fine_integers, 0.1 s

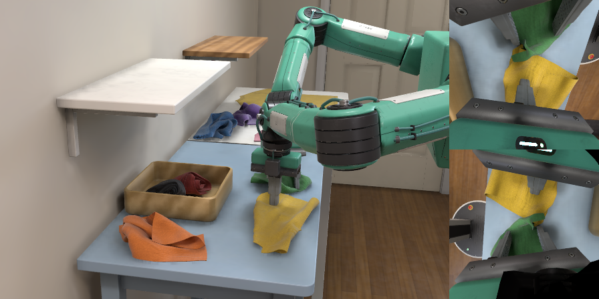R 487 108 817, -10 34 -93, 96 27 -1, 56. L 500 206 815, 1 0 -100, -99 13 -1, 0. Base. Camera 376 1408 1328, 19 -93 -31, -98 -21 1
48654,10779,81660,-17146,-22523,-3113,5577,49972,20573,81466,-20667,23580,-93,0,0,0,0

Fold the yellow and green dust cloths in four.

48663,10746,81572,-17147,-22520,-3115,5577,49988,20569,81423,-20672,23587,-86,0,-1,3,4
